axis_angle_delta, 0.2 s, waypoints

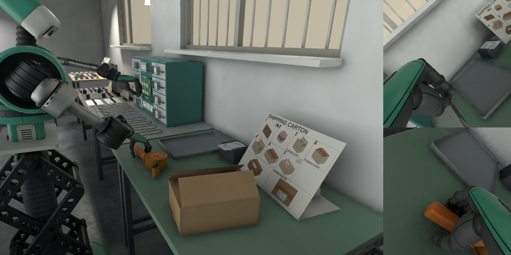R 432 121 15, 0 -1 -100, 99 11 0, 48, tips 15 15 125, 21 79 125, 4 77 125, -12 78 122, -27 79 109. L 484 273 300, 38 -18 -91, -82 38 -42, 0, tips 12 -43 121, 22 -49 125, 4 -51 126, -13 -51 122, -28 -53 110. Base. Camera 77 -1099 574, 45 83 -31, 88 -47 1

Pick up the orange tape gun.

right position: -0.1 -0.1 -0.4; rotation: -0.24 0.97 -0.02 0.7; gripper: 3.0; thumb: 0.0 0.4 0.0; index: 0.0 -0.4 0.0; middle: 0.0 -0.5 0.0; ring: 0.0 -0.5 0.0; little: 0.0 -0.5 0.0
left position: 0.0 0.0 0.0; gripper: 0.0; thumb: 0.1 0.0 0.0; index: -0.1 0.2 -0.1; middle: 0.0 0.1 -0.1; ring: 0.0 0.0 0.0
base: 0.0 0.0 0.0
